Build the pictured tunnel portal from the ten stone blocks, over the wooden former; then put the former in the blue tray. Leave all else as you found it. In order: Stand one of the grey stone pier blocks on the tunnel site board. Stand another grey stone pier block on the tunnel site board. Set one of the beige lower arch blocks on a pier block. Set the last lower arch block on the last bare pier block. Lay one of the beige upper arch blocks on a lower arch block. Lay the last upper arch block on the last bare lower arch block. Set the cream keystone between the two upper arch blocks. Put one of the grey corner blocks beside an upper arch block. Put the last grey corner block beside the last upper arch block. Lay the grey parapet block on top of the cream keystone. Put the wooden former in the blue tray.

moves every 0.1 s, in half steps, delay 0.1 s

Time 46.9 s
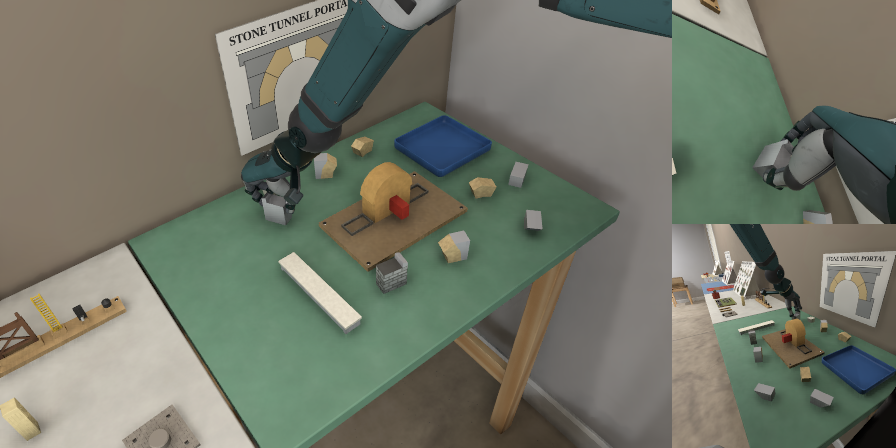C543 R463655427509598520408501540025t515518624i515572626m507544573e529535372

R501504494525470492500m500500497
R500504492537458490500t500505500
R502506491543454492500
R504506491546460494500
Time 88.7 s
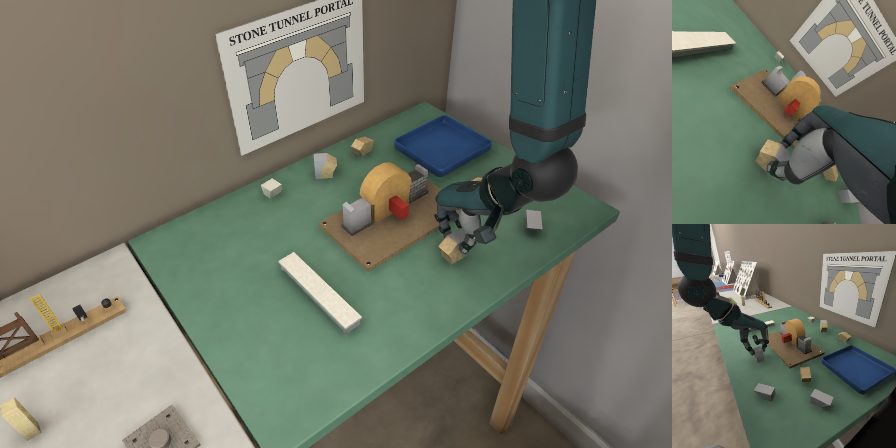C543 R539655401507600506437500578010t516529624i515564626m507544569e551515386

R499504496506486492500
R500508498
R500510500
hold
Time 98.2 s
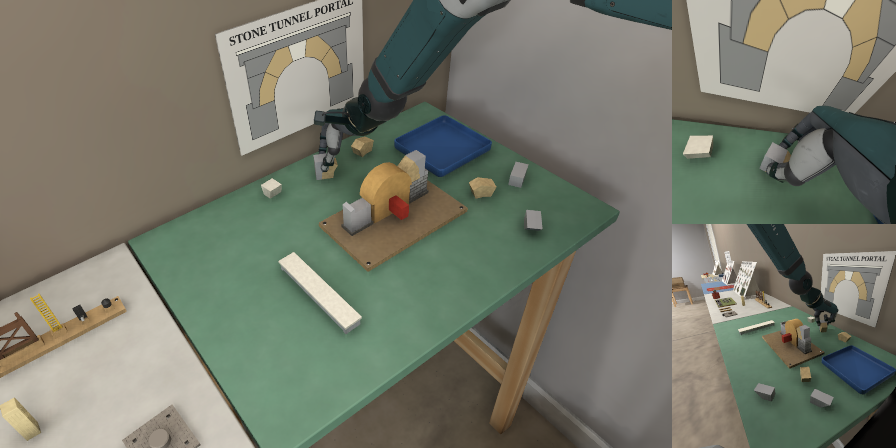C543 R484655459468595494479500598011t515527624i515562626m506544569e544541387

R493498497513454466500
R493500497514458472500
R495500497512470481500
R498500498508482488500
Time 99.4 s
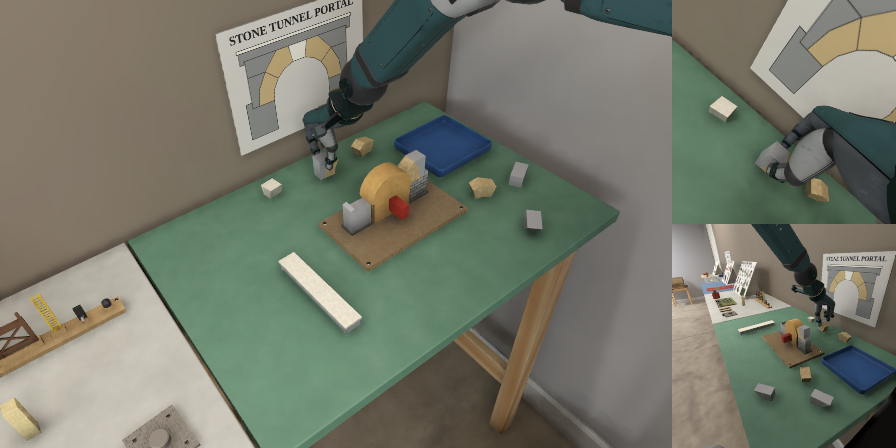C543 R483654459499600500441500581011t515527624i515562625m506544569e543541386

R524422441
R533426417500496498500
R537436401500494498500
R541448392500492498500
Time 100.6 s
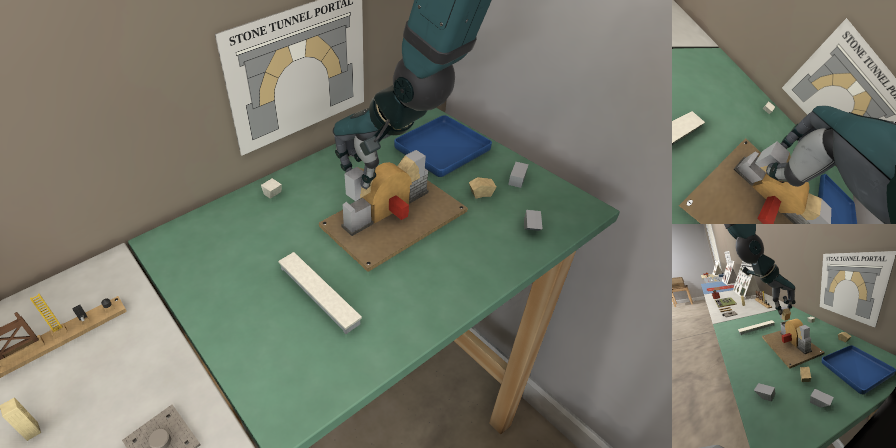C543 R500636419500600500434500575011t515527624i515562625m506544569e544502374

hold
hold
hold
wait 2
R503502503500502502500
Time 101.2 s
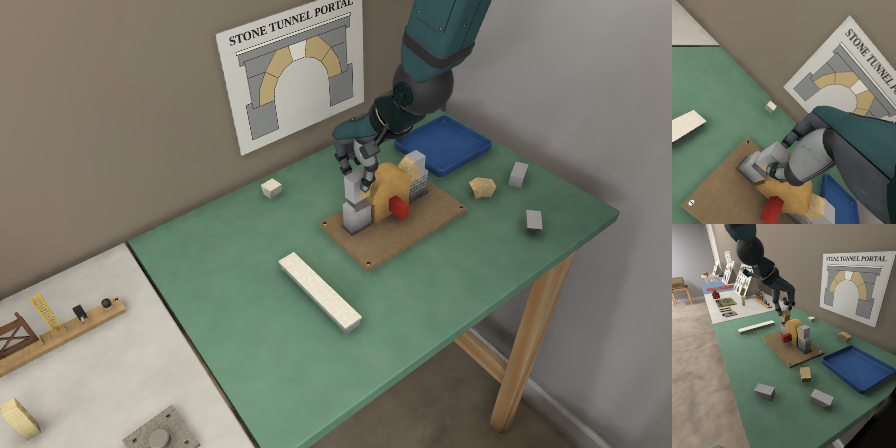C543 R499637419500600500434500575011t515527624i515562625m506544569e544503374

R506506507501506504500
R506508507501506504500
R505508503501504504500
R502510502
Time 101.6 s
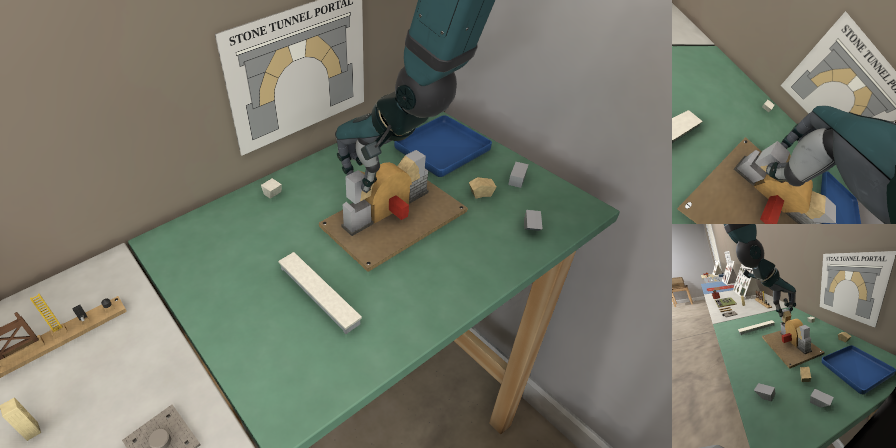C543 R500638420497600500436498577011t515527624i515562625m506544569e544504375

R502510500
R500508502
R500510500
R500510500
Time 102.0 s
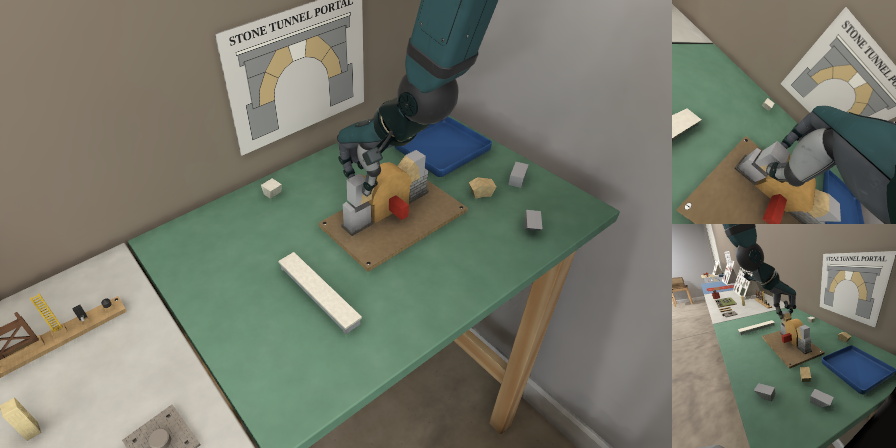C543 R500640420497600501437497578011t515527624i515562625m506544569e544506376

R500510498
R498510498
R498510498
hold
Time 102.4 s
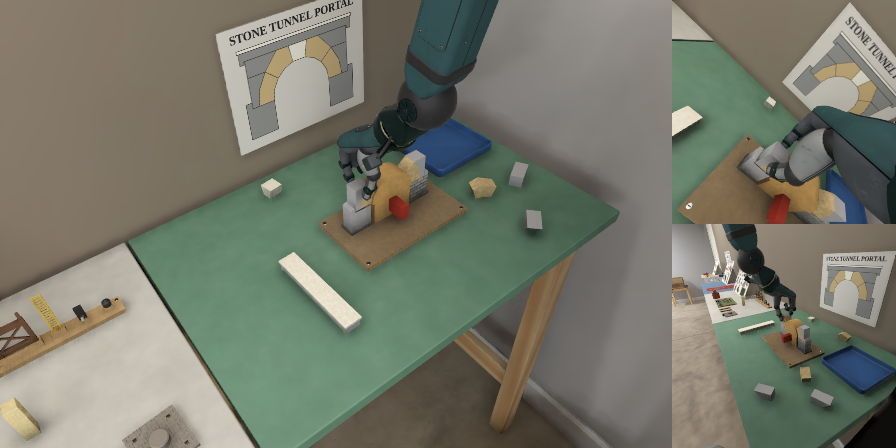C543 R500642420497600500437498578011t515527624i515562625m506544569e543508376

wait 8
Rt500502500i500498500
Rt499500500i500499500
Rt500498500i500502500
Rt500496500i500504500
Rt500492500i500510500m500500502
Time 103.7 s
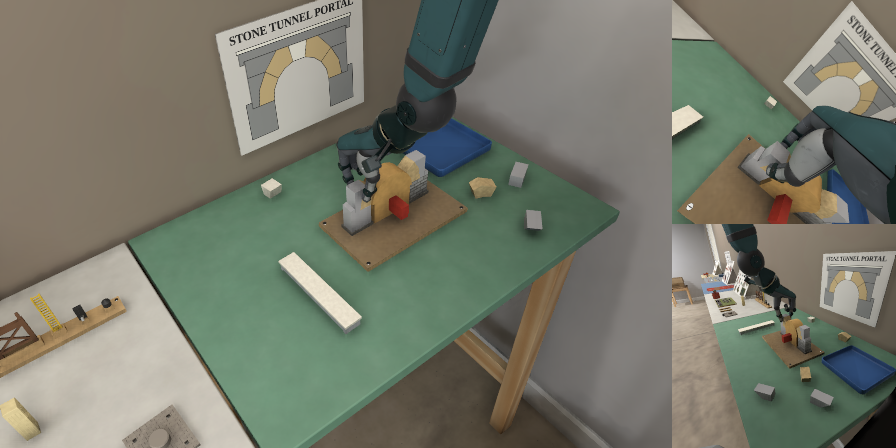C543 R500642420497600500437497578013t515526624i515564626m506544569e543508377

Rt500495500
R500500498t500498500i500506500m500500502
Rm500500502
R500500500m500500502
Ri500499500m500500502
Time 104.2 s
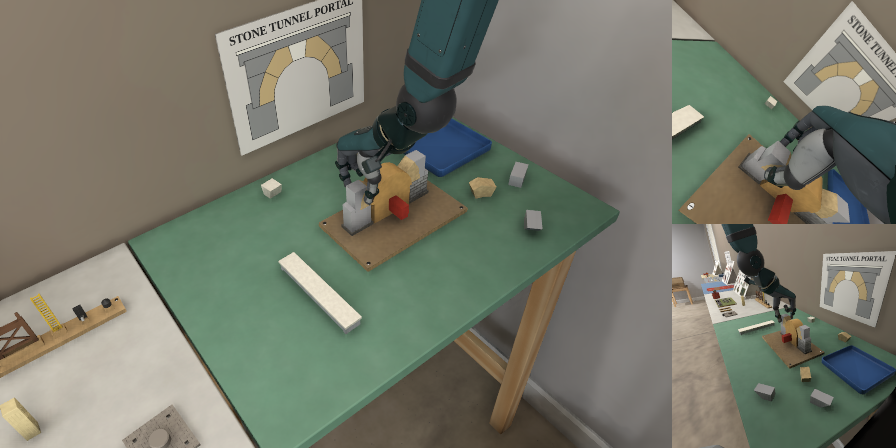C543 R500643420496600500437497578023t515521624i515573626m506544572e543508377

Rm500500502
Rm500500502
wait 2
R500486500
R502472502t500499500i500501500
R517460504498504500500
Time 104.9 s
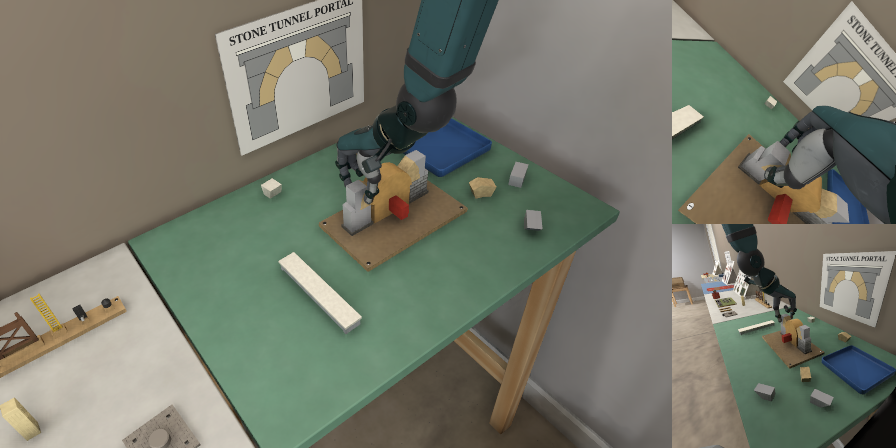C543 R500642420496600500437497578022t515521624i515572626m506544574e543507376

R540460512498510500500
R571466525498516500500
R598478535498524500500
R616490542498528500500
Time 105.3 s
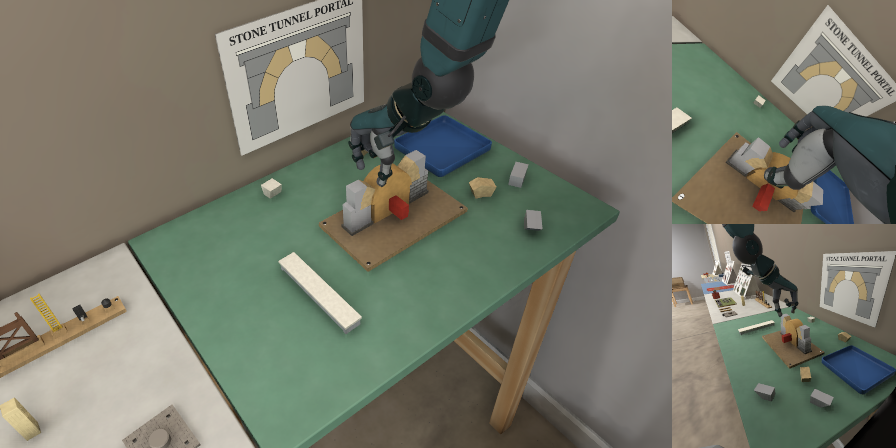C543 R508634422496600500442498582023t515520624i515573626m506544574e549500376

R625498544498532500500
R627504545498532500500
R627512545496532501500
R620526543496532501500
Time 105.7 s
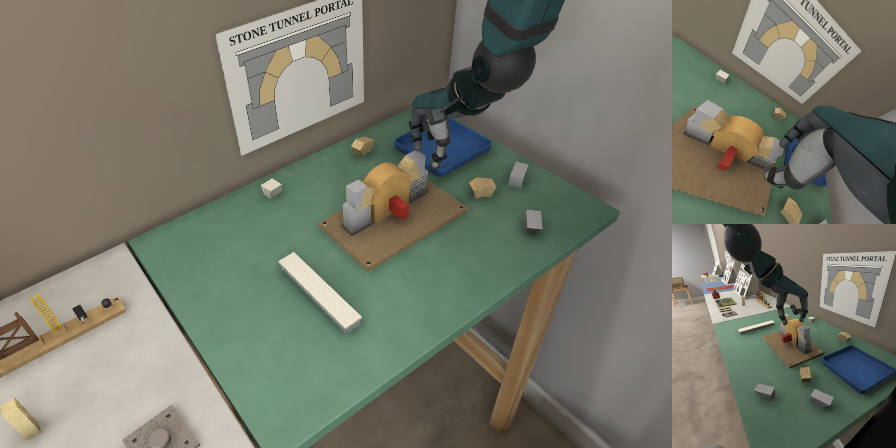C543 R532633431495600499461499592023t515520624i515573626m506544574e562497382

R609540539498528500500
R585558530500520500500
R558566520500514500500
R531558511500508500500
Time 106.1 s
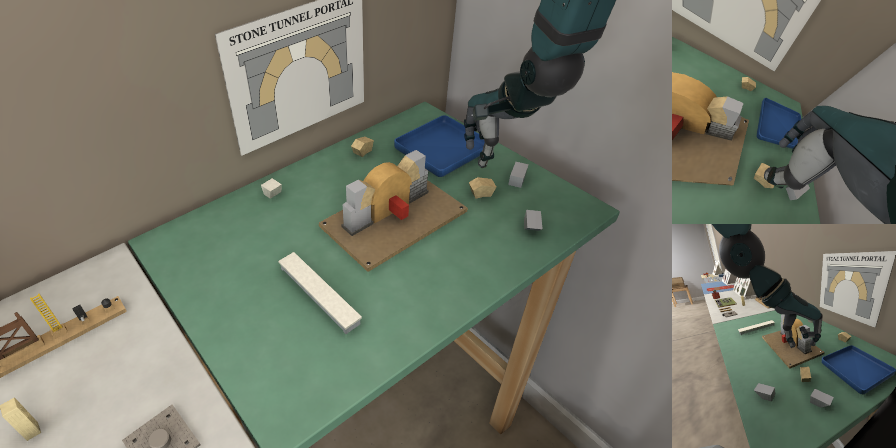C543 R553641438493600498480501598023t515520624i515573626m506544574e572503390

R513542505
R504522501
hold
R502500500
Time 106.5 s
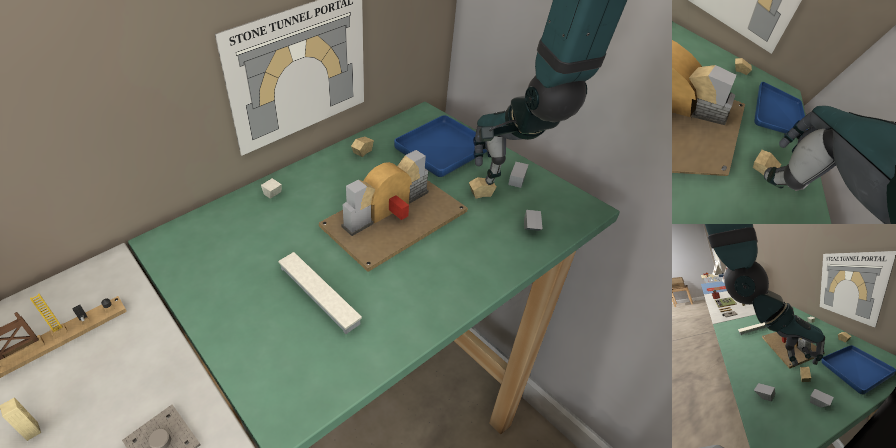C543 R557650440493600498484501599023t515520624i515573626m506544574e574511394

hold
hold
hold
R498508500
R498518502
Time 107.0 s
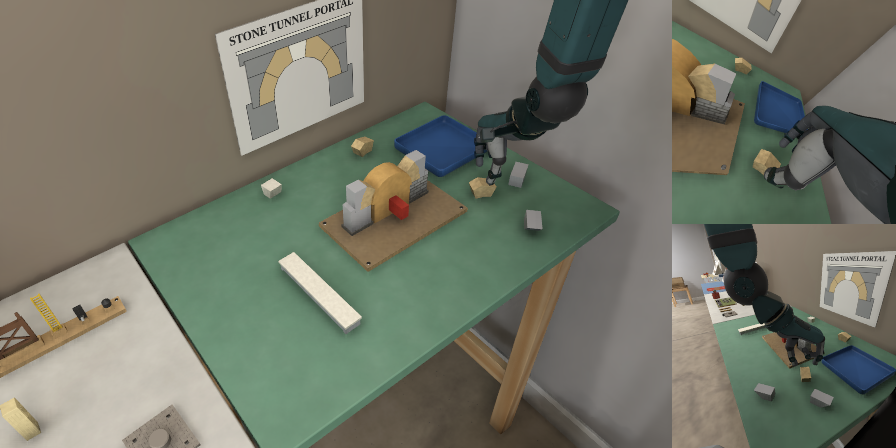C543 R557650440493600498484501599023t515520624i515573626m506544574e574512394

R500528502
R500534500t500506500i500493500
R500530500
R500522498i500493500
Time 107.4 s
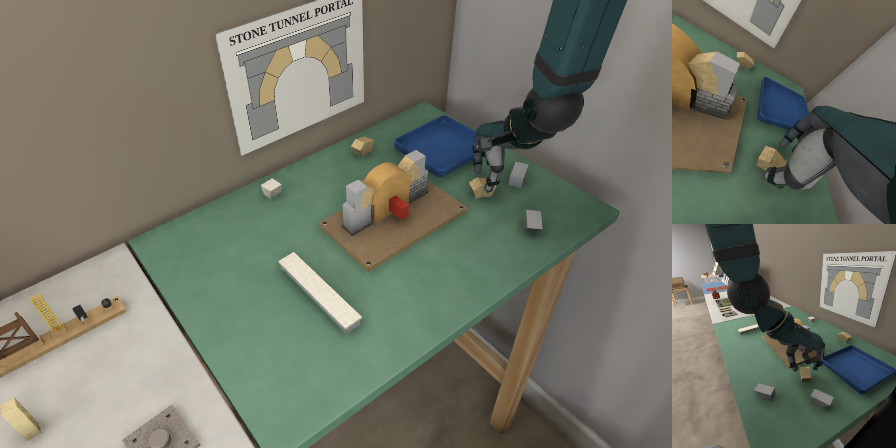C543 R557655440493600498484501599022t515521624i515572626m506544574e574516396

R500510500502500502500t500505500i500493500
R500504500t500504500i500493500
Rt500504500i500493500
Rt500501500i500496499
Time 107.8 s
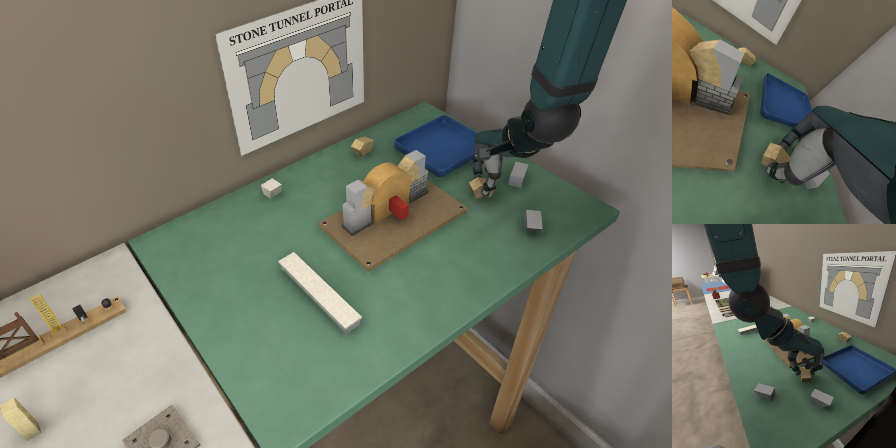C543 R557658440493600499484500599012t515527625i515564626m506544574e573520397

Rt500504499i501494498m500500498
Rm500500497
R500500500500498498500
R500502500501492494500m500500497
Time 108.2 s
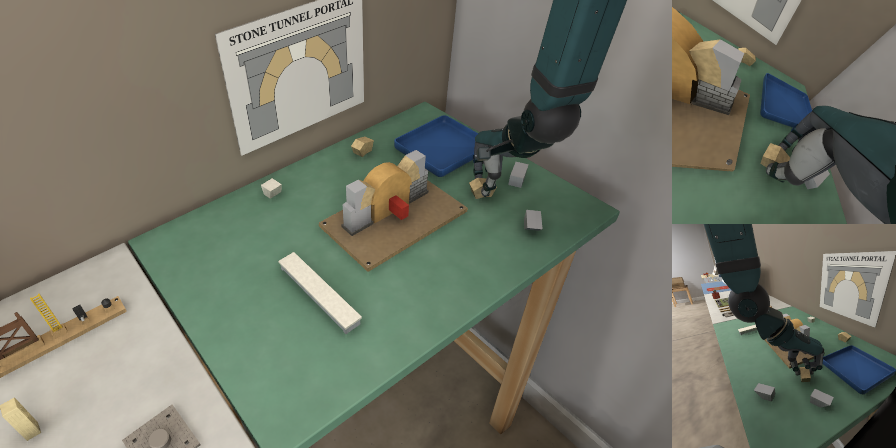C543 R557658440493600499484500599011t515527625i516562626m506544572e573520397

R500502498502484489500
R497502497504470481500
R495502497508458472500
R493502497515448466500
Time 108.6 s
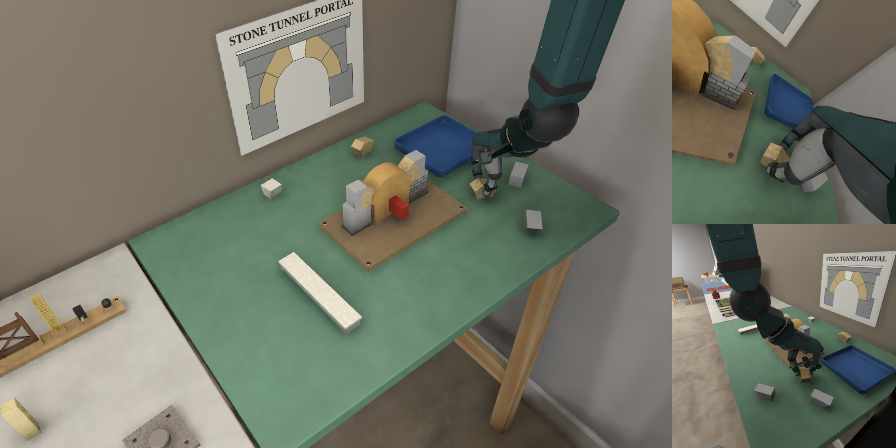C543 R557658440501600500472500596011t516527625i516562626m506544570e573519397

R493502495519446465500m500500498
R494504491523446466500
R494504491527448465500
R496504491532452468500
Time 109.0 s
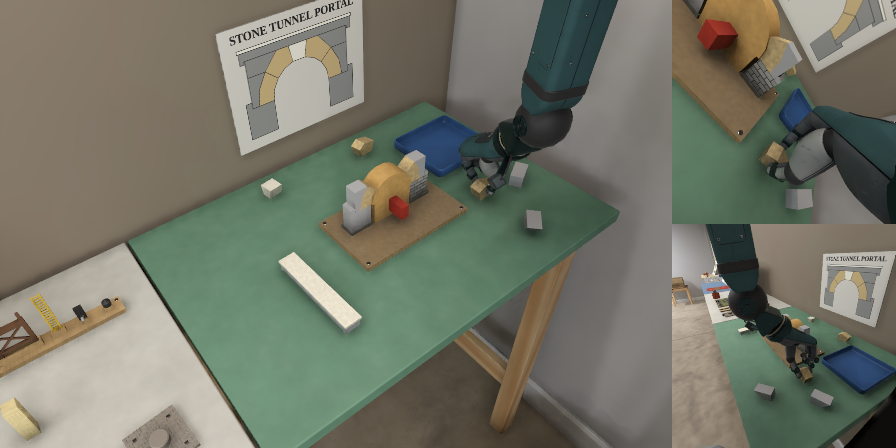C543 R557659440523596518438500579011t516527625i516562626m506544568e570520396

R498506492532458470500
R499504494526470480500
R499504496518482488500
R500506498509492494500
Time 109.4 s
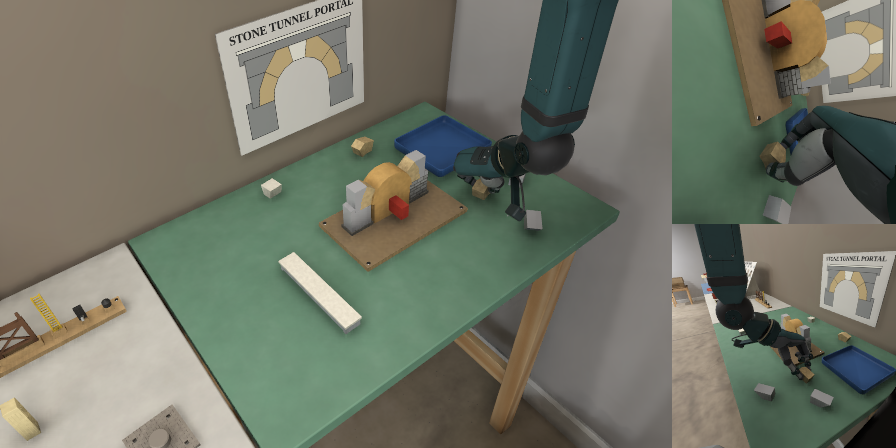C543 R557659439532583546418500557011t515527625i516562626m506544568e567525397

R500508498
R500510500
R500508500500500500500
R500490500
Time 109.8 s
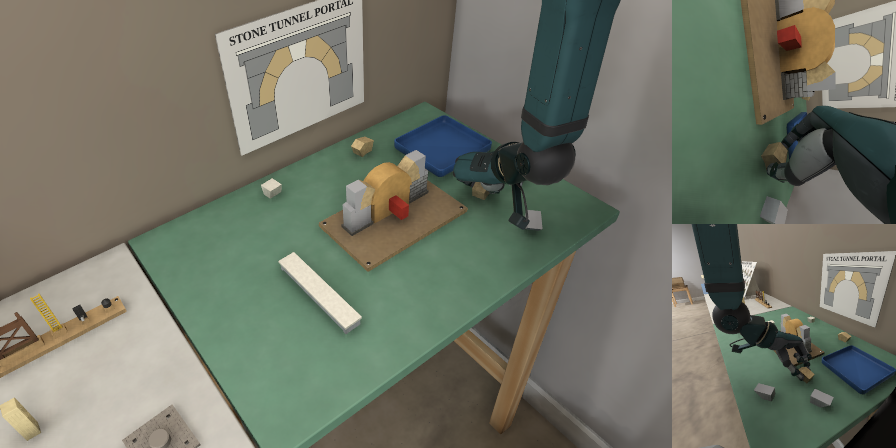C543 R557660439532580550416500554011t514527625i516562626m506544568e567527397

R500468500
R496438501498502502500
R490416500494506508500
R471406498487512517500
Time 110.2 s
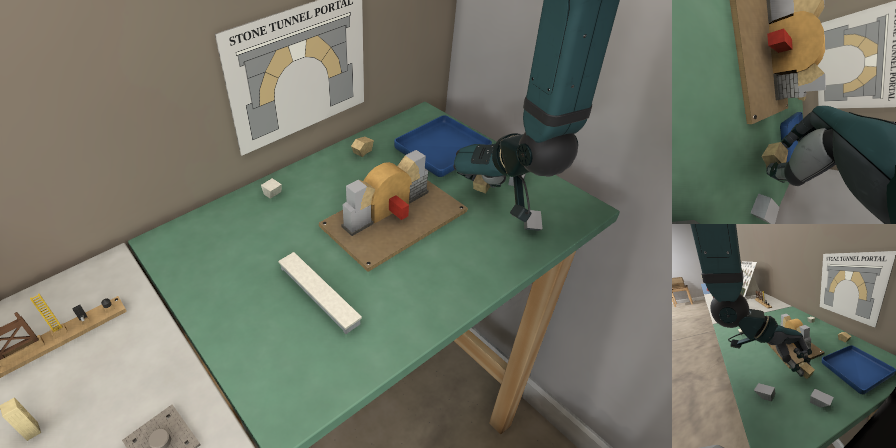C543 R556654439532580550416500554011t515527625i516562626m506544568e567521395

R452408495481518525500
R427422494474522528500
R406438492468524532500
R393456489468522530500
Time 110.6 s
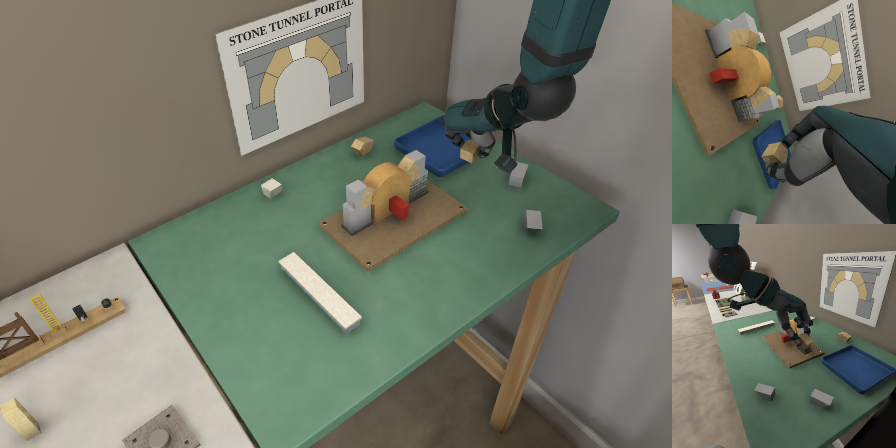C543 R546635438523590536423495564011t515527625i516562626m506544568e565501387

R393470487471520527500
R407488488478514519500
R428504490486508511500
R457518493493502506500
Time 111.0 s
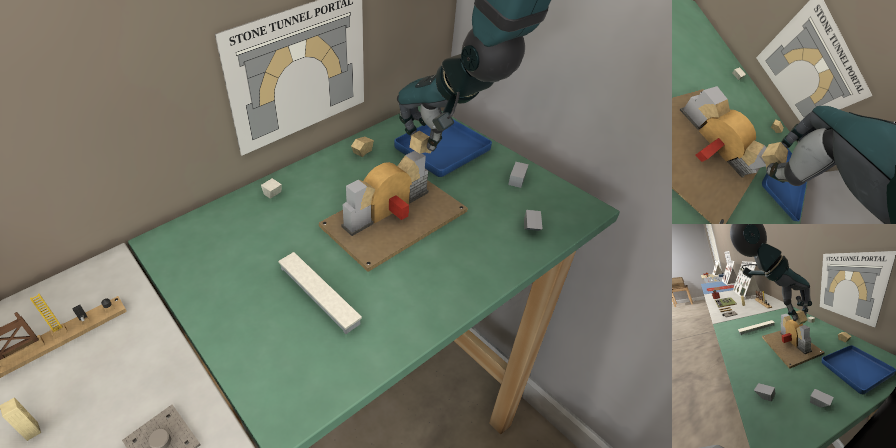C543 R525629435510599514434496575011t515527625i516562626m506544568e558496380

R479524497
Rt502505499i500496499
R498506498500500502500
R500500498
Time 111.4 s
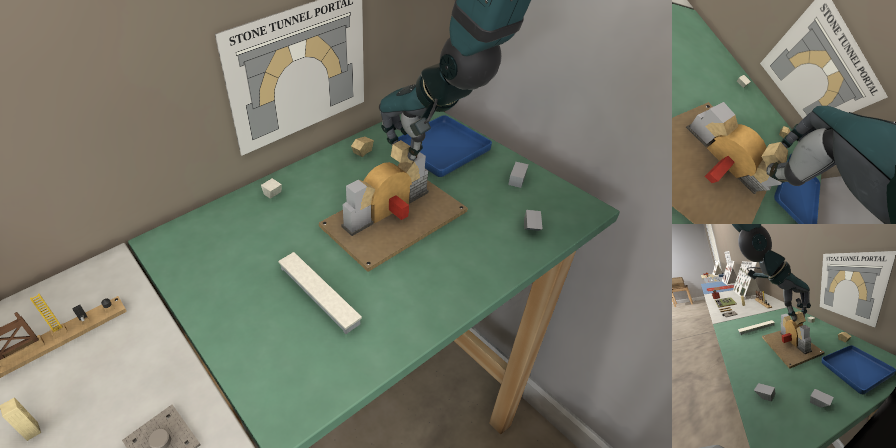C543 R519633434507599510435497576011t515527625i516562626m506544568e555500380

hold
hold
hold
hold
R496502499500496498500
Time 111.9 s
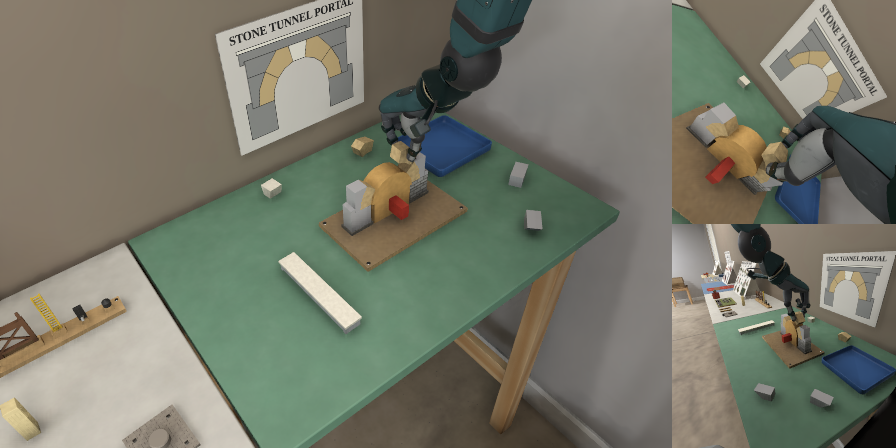C543 R519633434507599511435496576011t516527625i515562626m506544568e555500380

R491506498501494496500
R491508498501494496500
R494510499502496498500
R498510498
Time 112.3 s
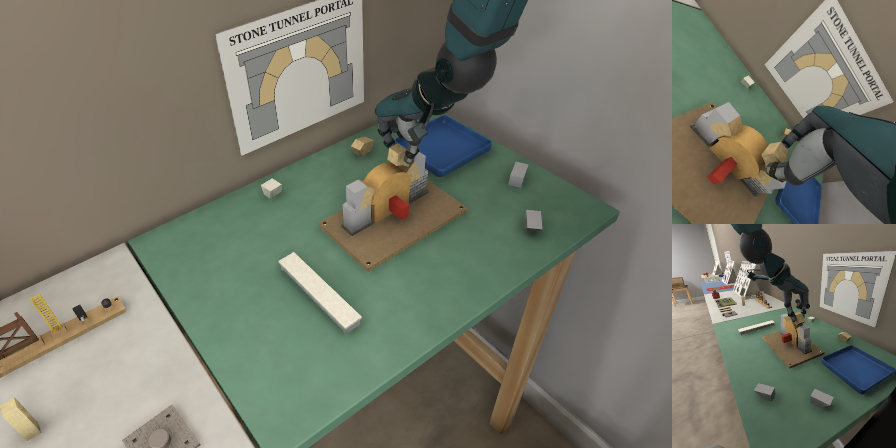C543 R518634433509599511432497573011t516527625i515562626m506544568e554501380

R500510498
R500510500t499505499
R500510500
hold
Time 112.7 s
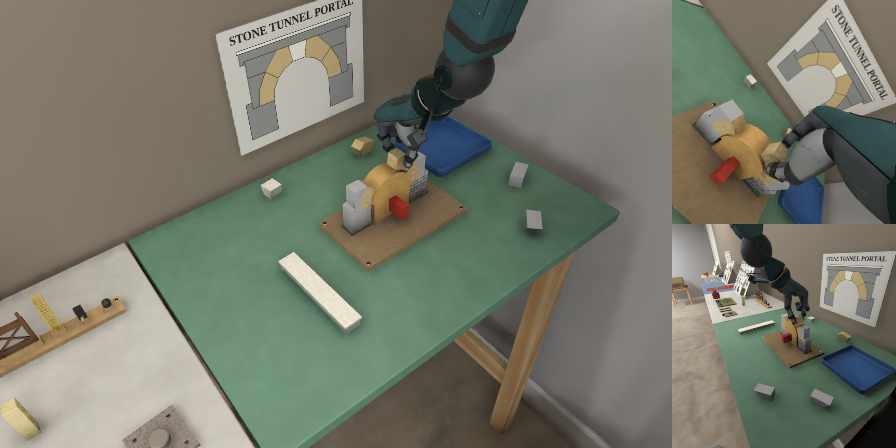C543 R518637433509599512432497573011t515527625i515562626m506544568e553503381

hold
hold
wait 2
Rt500502499i500498499
Rt501500500i500499500
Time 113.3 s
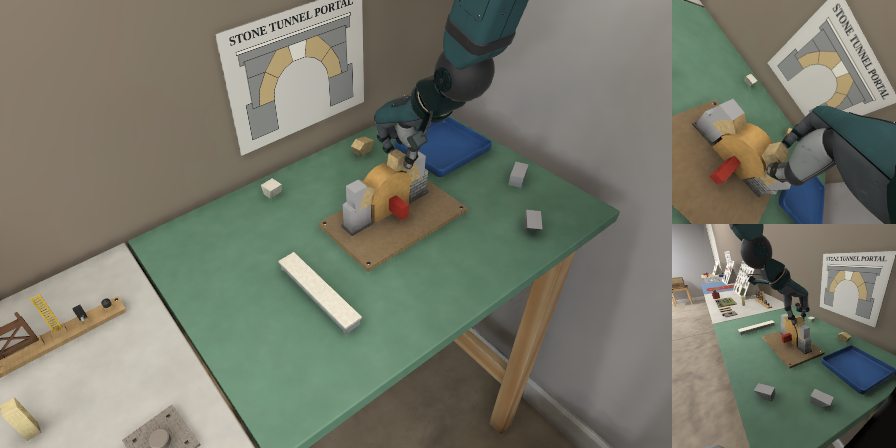C543 R518637433509599512432497573011t515527625i515562626m506544568e553503381

Rt500498500i500502500
Rt500496500i500504500
Rt500491500i500511500m500500502
Rt500494500
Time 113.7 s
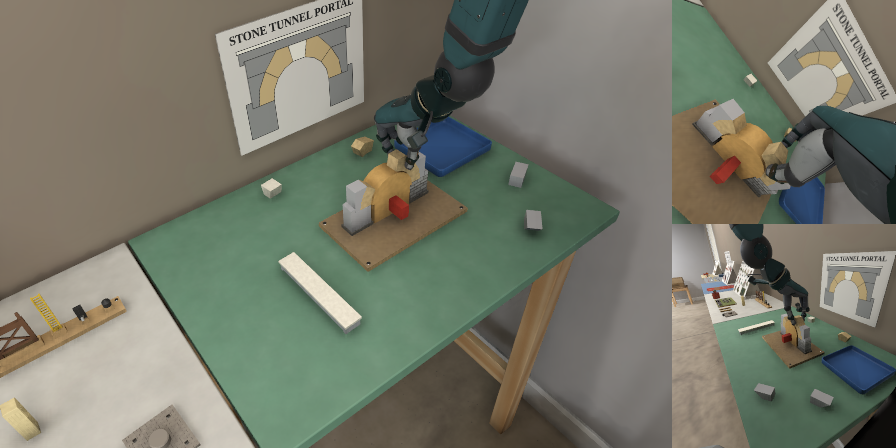C543 R518637433509599512432497573015t515524625i515565626m506544568e553503381

Rt500498500i500506500m500500502
Rm500500502
Rt500502500m500500504
hold
hold
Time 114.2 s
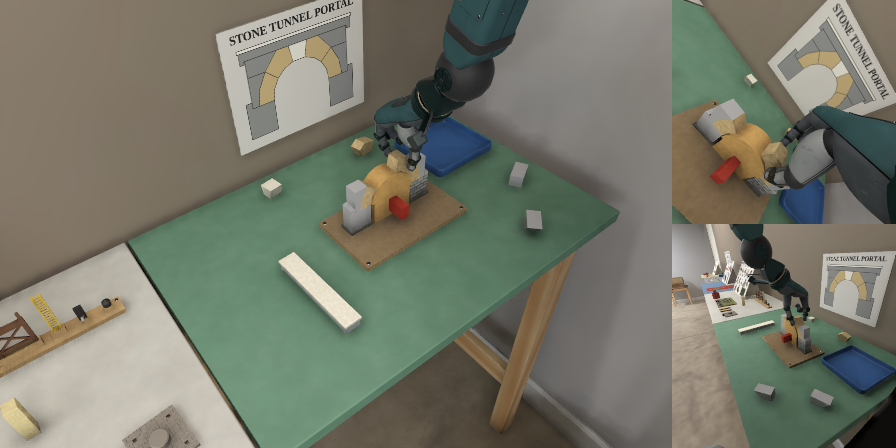C543 R518637433509599512432497573023t515520625i515573626m506544571e553503381

hold
R500486500m500500501
R498472502t500498500i500501500
R496458511
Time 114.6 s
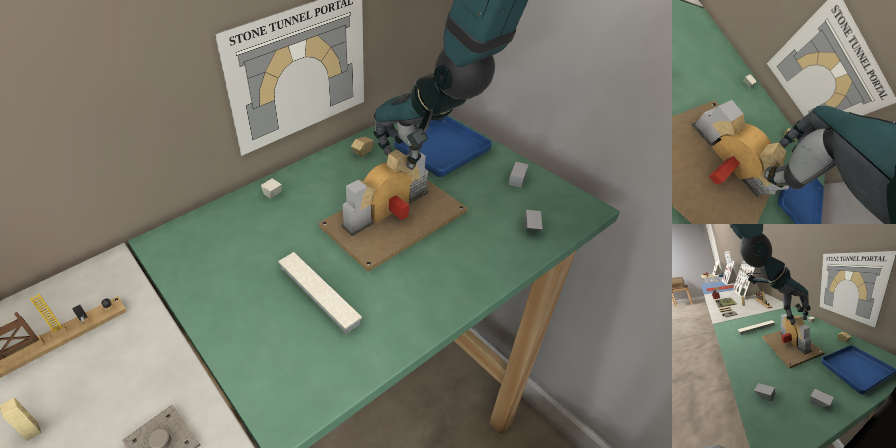C543 R518635433509599512432497573022t515521625i515573626m506544574e553502381

R491456525498502500500
R483472551497508503500
R474498576495512503500
R467524598493514506500
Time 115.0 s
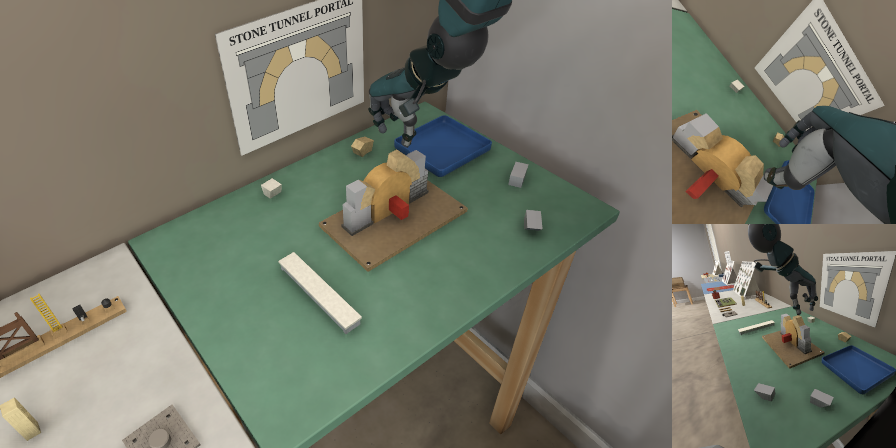C543 R515628441508599510435498576025t515519625i515574626m506544574e555499380

R463540611494518508500
R464552613492520508500
R465556610494518508500
R470558595495514507500
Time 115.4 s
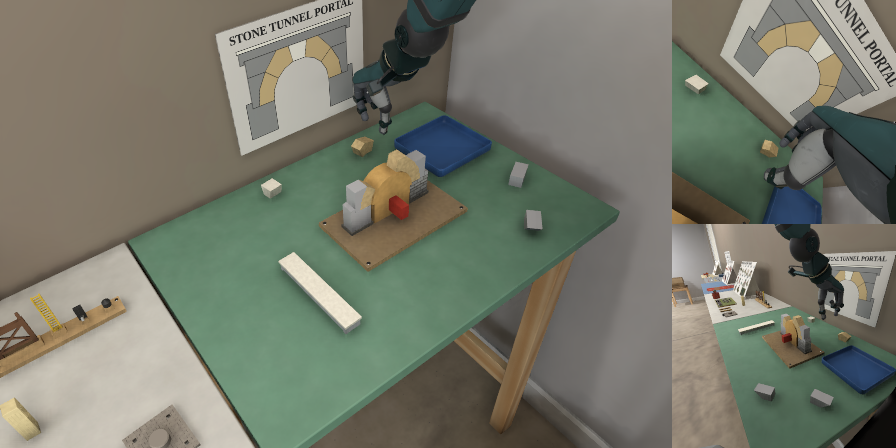C543 R507637463504600502445501583025t515519625i515574626m506544574e553516388

R477558573497512507500
R487550544
R494538520
R499522504502500502500
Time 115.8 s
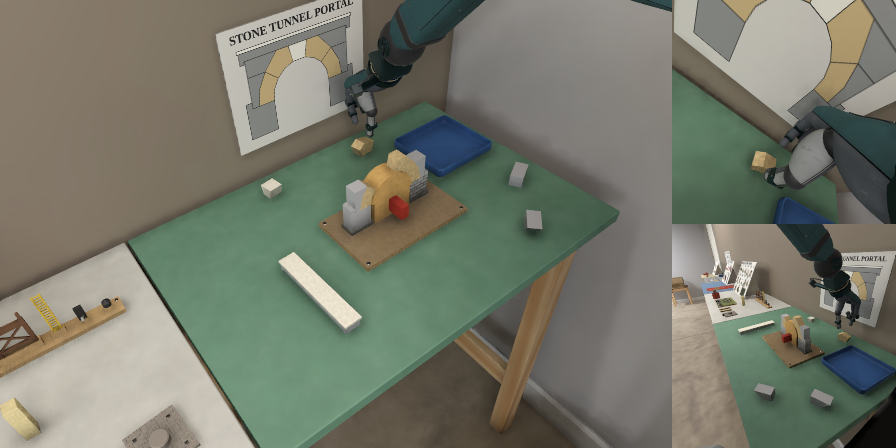C543 R503648476502600499451501587025t515519625i515574626m506544574e553539392

R500508500
hold
hold
R500518500
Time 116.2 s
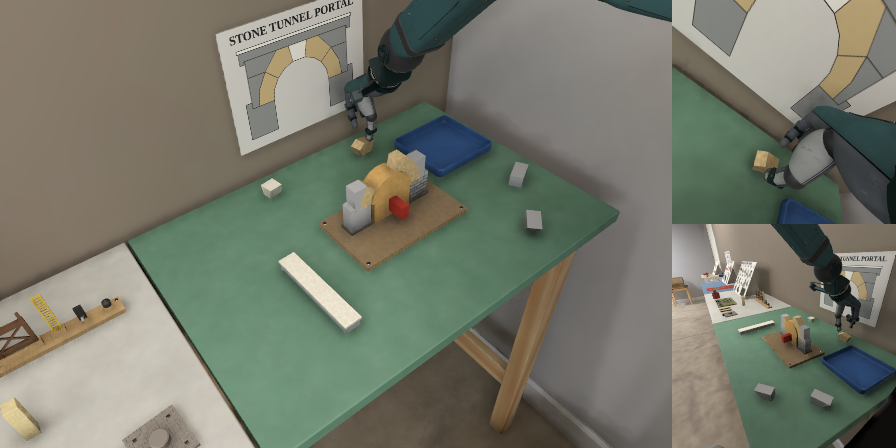C543 R503650476501600500451500587025t515519625i515574626m506544574e553543392

R500534498t500506500i500493500
R500540498
R500534500i500493500
R500522500t500505500i500493500
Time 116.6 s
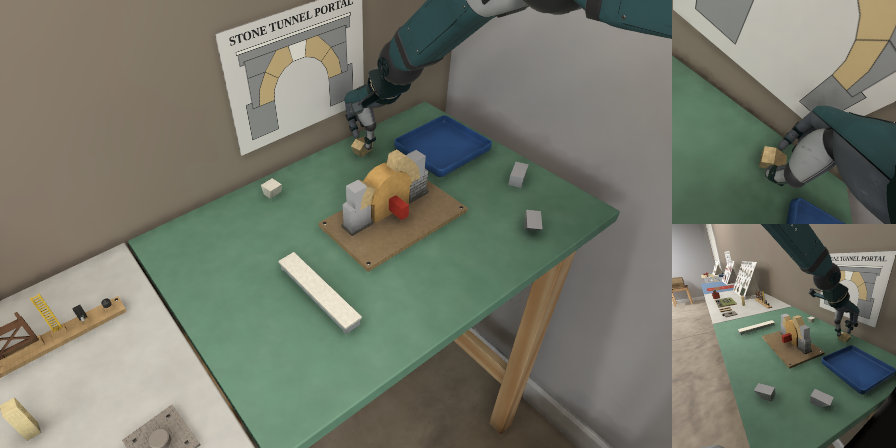C543 R503657476501600500451501587017t515524625i515568626m506544574e553548392

Rt500504500i500493500
Rt500505500i500492500
Rt500502499i500495498
Rt501504499i501494498m500500498
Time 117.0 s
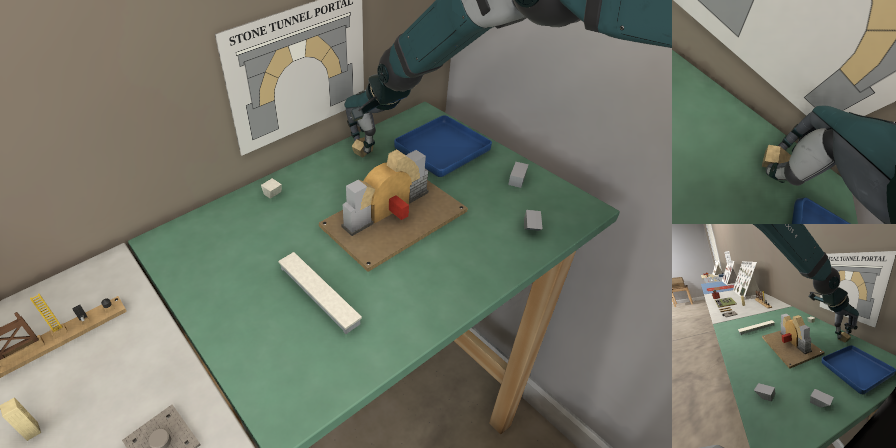C543 R503658476501600500451500587012t515526625i515564627m506544574e553551392

Rm500500497
Rt500505499
R500500500503494497500m500500497
R498500498508484492500
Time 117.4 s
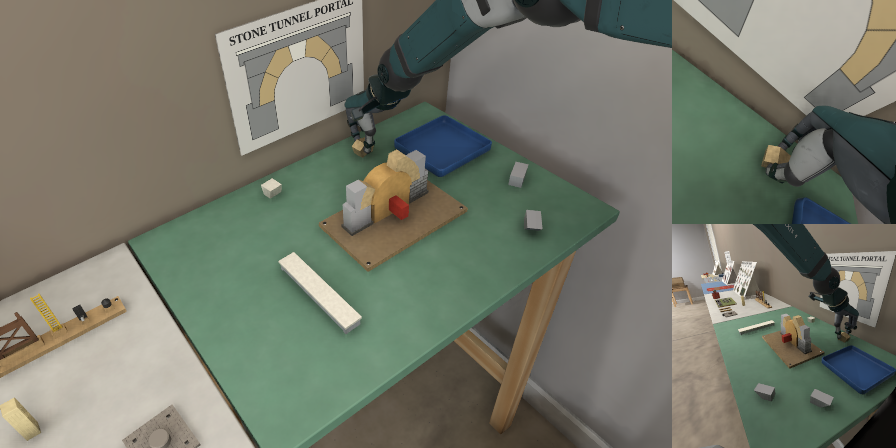C543 R503658476501600501450500587012t515526625i515562626m507544572e553551392

R495500497514470482500m500500497
R495500495519456475500
R496502493524452472500
R496502493527454473500
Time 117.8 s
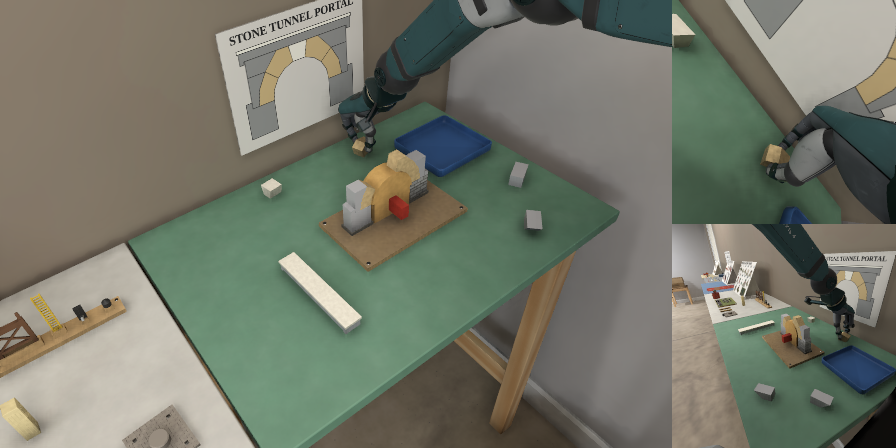C543 R502658476514598514430499572012t515526625i515563626m507544569e552551391

R499502494522466481500
R499502496516478488500
R500504498
R500508498
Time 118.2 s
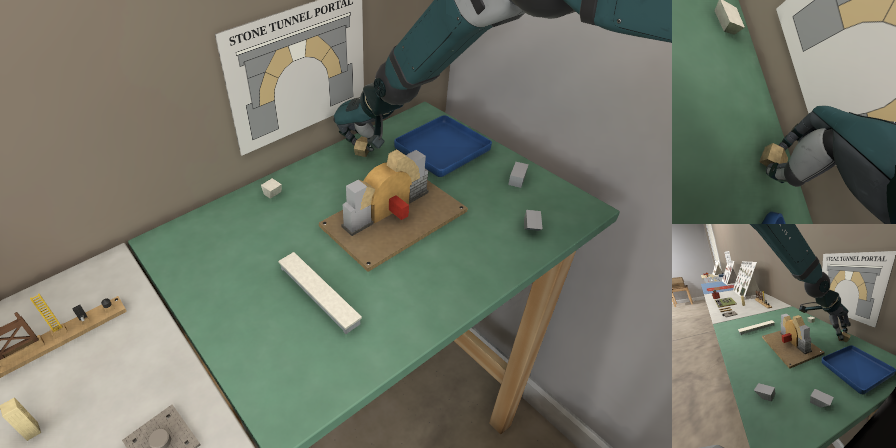C543 R502659476520593532416500555012t515526624i516562626m507544568e551548391

R500510500500500500500
hold
R500490500
R500468498500498498500
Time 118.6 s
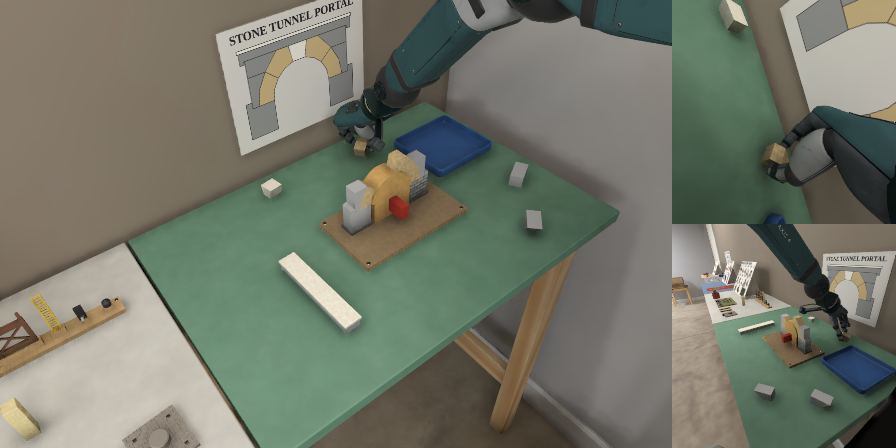C543 R502659476520593532416499554012t514526624i516562626m507544568e551550391

R500440498498492492500
R498422492496484484500
R497416486493470469500
R499422478488454458500
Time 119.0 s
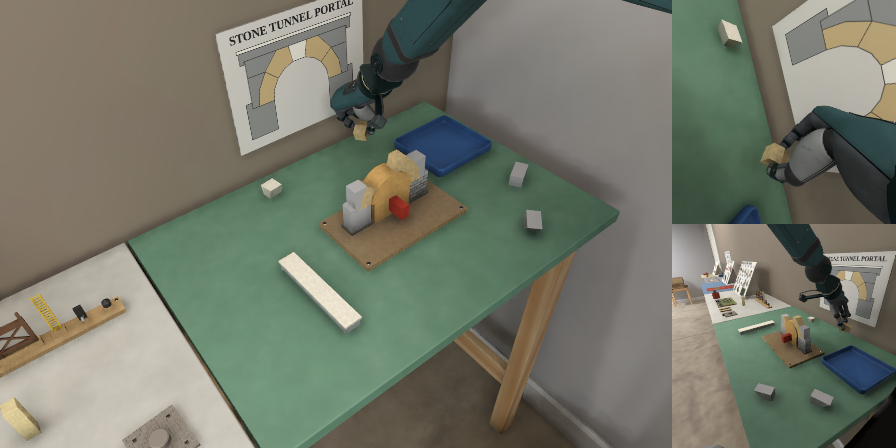C543 R502647475525591533412507547012t515526624i516562626m507544568e550539391

R499434469487444452500
R499442461485440452500
R501454457482438455500
R502462454480436457500
